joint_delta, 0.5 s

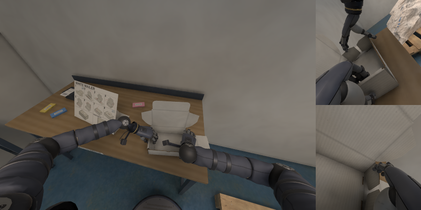R joints 42 35 -82 119 2 -95 95, 447 -116 862, 12 -3 -99, 96 -26 12, 96, tips 15 -31 112, 21 124 112, 3 128 111, -12 125 109, -30 121 88. L joints 46 44 -73 94 99 -45 -60, 453 90 842, 0 -18 -98, -4 98 -18, 24, tips 15 -32 123, 21 -70 125, 4 -71 125, -12 -71 122, -28 -68 109. Torso joints 764. Base. Head 6 43. Camera 132 8 1481, 72 7 -69, 10 -100 0

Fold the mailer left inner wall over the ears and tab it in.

R499501502498509504498500t500500500i500500500m500497502r500500500l500500500 L486507518500532502466480t501488496i499510498m500506499r500504499l500502500 B500500500
